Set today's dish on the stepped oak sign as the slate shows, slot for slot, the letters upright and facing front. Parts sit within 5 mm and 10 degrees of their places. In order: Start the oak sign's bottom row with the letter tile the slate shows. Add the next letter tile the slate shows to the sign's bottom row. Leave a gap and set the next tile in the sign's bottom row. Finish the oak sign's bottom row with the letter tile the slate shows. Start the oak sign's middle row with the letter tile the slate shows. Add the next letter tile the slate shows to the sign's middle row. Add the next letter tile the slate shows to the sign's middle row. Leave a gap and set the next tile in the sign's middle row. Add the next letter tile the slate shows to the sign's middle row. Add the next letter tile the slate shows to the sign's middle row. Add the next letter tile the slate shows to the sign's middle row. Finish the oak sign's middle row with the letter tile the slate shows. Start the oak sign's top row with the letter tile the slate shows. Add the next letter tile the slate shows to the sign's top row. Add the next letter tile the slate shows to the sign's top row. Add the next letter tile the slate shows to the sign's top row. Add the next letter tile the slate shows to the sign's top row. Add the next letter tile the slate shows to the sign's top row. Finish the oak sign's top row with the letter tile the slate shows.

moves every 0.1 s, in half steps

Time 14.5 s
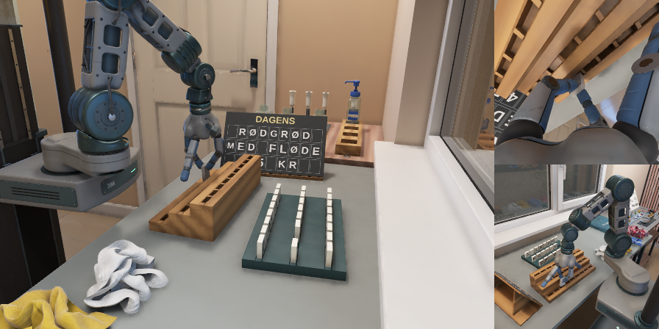C520 R468590512503599511405500531006t500488658i629500633m500513658r371500633e427477469

R498508500502500498500
R498516500502498498500
R498512498
R499506496
R499504496498500500500
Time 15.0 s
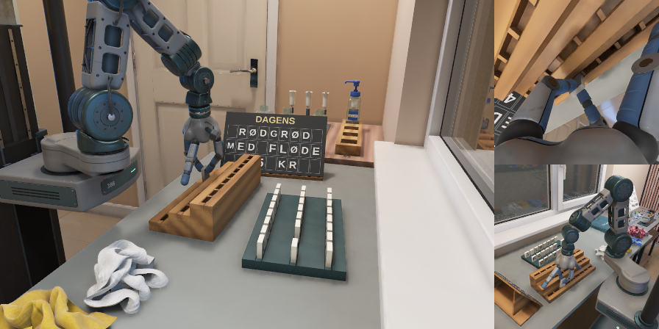C520 R468592512504599513405500530006t500488658i629500633m500513658r371500633e427477469

R500504500496500501500
R501508506491500502500
R502510509487502504500
R502510509485500503500
R502508509487500504500
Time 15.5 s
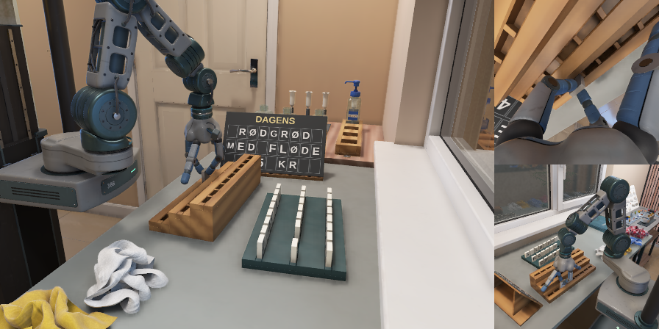C520 R468594513502600504405501531006t500488658i629500633m500513658r371500633e431478475

hold
hold
R500500500500500500500
R500500500
Rt500500499m500499500
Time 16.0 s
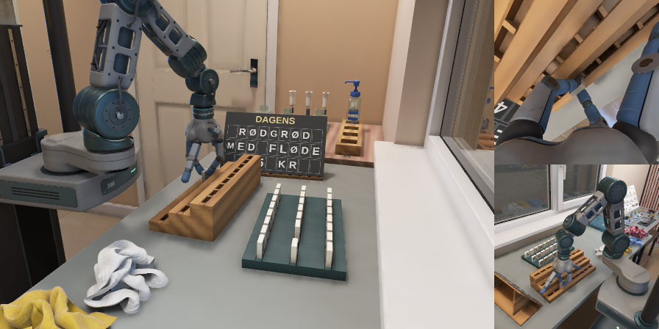C520 R469595513501600501405500531006t500488658i629500633m500513658r371500633e432478477

Rt500500499
R498498500t500499500m500501500
R498492502t500498500m500503499
R498482500500502500500t500496500m500505499
R503474493500516500500t500494500i498500502m500505499r502500502
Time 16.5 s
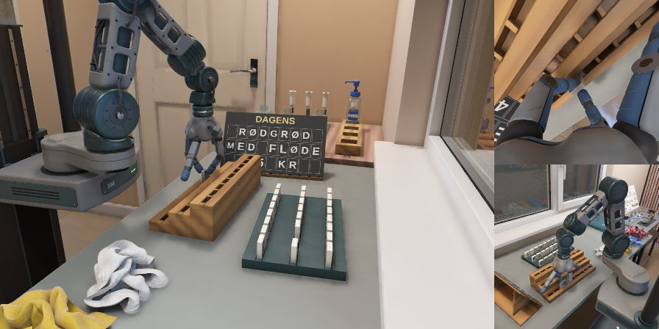C520 R468593514501600501405501531012t500485658i629500633m500516658r371500633e431478476

R509470485500532500500t500496500i497500503m500503500r503500503
R519466475500548502500i496500504m500501500r504500504
R529466467500562502500
R538470460500572502500m500499500
R543474455500576500500e502504478
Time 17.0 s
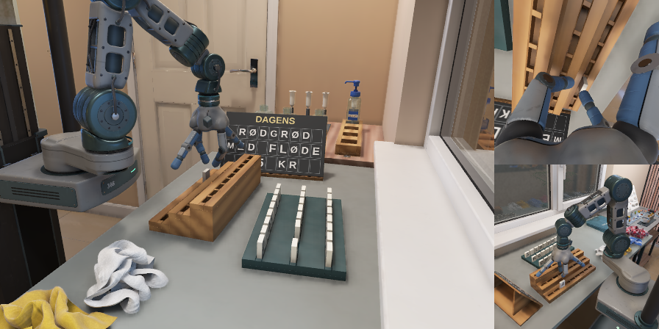C520 R474585506500600501430500572019t500481658i625500637m500519658r375500637e428477470

R553478449500578500500i499500501
R558484442500582500500
R566492441500582500500
R569496438500582500500
R572500432500582500500
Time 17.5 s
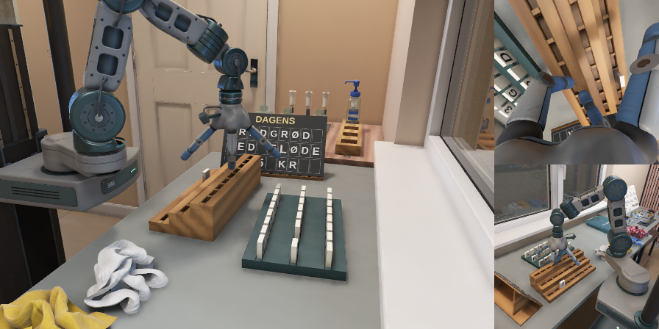C520 R491581491500600501499499600018t500481658i624500638m500518658r375500637e434478467

R574506433500582500500
R574510435500580500500
R574512435500580500500
R574514435498582500500
R571516438498582500500
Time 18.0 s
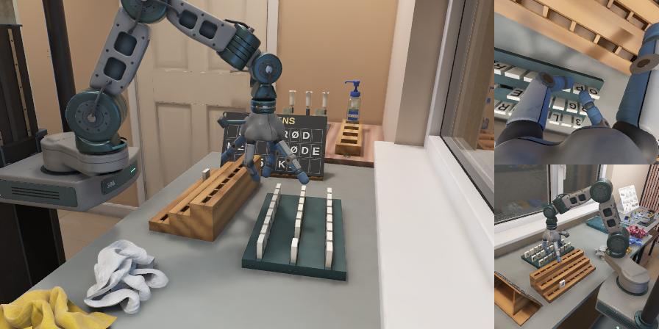C520 R509583475499600501563500578018t500481658i624500638m500518658r375500637e448484464

R566518441498582498500
R561518445498582498500
R556518450498576500500
R551518457500570500500
R542516463500562498500
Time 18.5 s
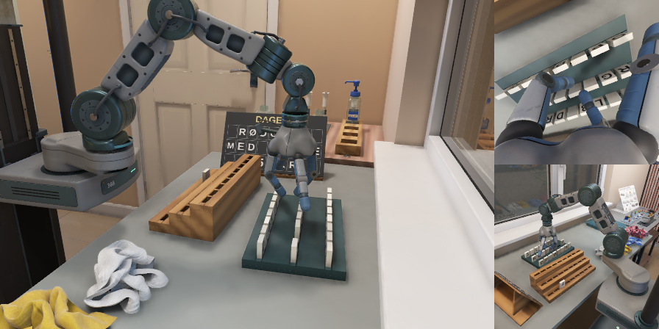C520 R527588460499600500600501509018t500481658i624500638m500518658r375500637e463492462

R530514471498550498500
R520510481498532498500
R512508492498518498500
R503504494500508500500
R500500498500502500500
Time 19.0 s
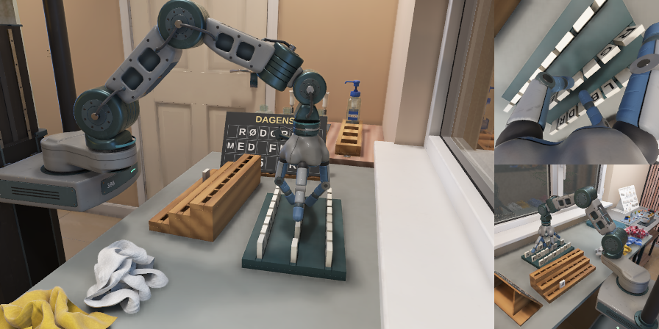C520 R532591455500600500598500481018t500481658i624500638m500518658r375500637e467495461

hold
hold
R498510502
R498522502500500498500
R498524502
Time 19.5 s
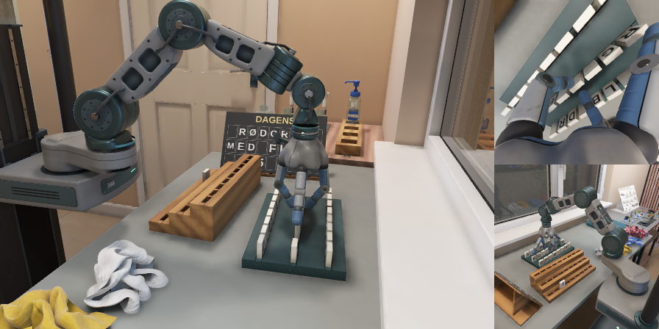C520 R532594455500600500598500480018t500481658i624500638m500518658r375500637e467495461

R500520500
R500512500
hold
hold
Rt500507500i502500497m500494500r498500498
hold
